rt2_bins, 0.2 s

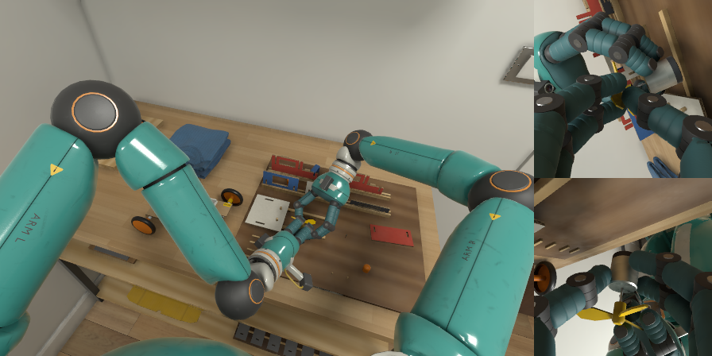R 439 -184 80, -61 51 -61, -71 -69 12, 15, tips 0 -17 145, 12 13 145, -12 17 146. L 419 -169 114, 78 -47 -40, -15 48 -86, 0, tips 0 8 145, 12 -5 146, -12 -5 146. Base. Camera 63 -92 621, 71 0 -71, 3 -100 3

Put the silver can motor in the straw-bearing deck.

0 128 128 128 128 128 128 254 128 128 128 128 128 128 128 128 128 128 128 128 128 128 128 245 128 131 128 128 126 128 128 125 128 128 128 128
